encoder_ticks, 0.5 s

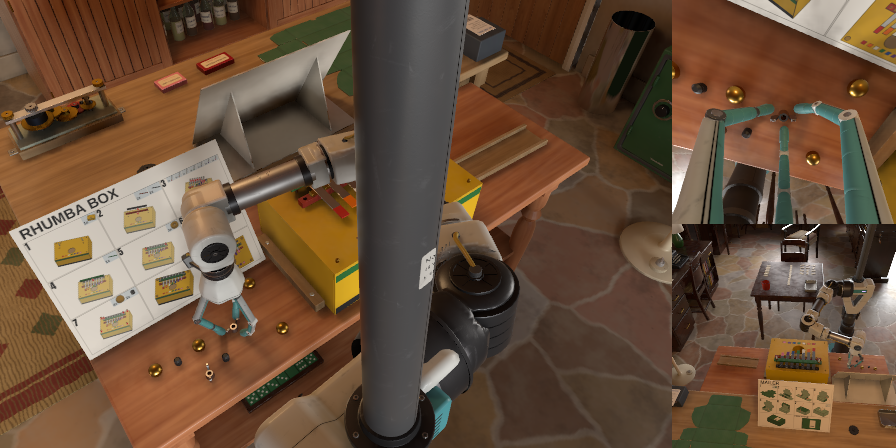R joints 85 34 -95 105 -101 82 -4, 459 -50 772, 0 0 -100, -24 -97 0, 35, tips 0 -24 200, 21 12 199, -21 12 199. Torso joints 293. Base. Camera -111 170 1759, 49 -44 -76, -66 -75 0
3014,2436,968,3237,900,2981,1998,35,0,-24,200,21,12,199,-21,12,199,293,0,0,2048

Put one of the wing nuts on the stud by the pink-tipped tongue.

3014,2437,968,3238,900,2981,1998,20,0,-15,200,14,8,199,-14,8,199,293,0,0,2048
